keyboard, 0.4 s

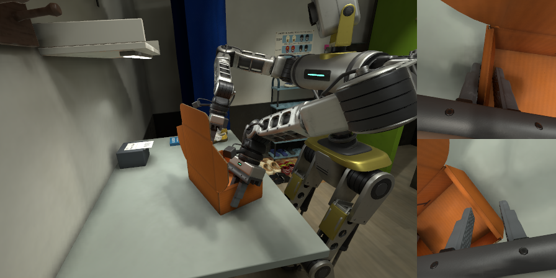R -18 303 716, -32 94 -12, -3 12 99, 38. L 43 382 484, -42 87 -26, -40 8 91, 20. Base. Camera 412, -2 36 93, 100 7 0

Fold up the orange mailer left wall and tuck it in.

R> d3 r14 w67 k9 e41 l7 z22 L> d1 f16 s2 k4 l1 x2
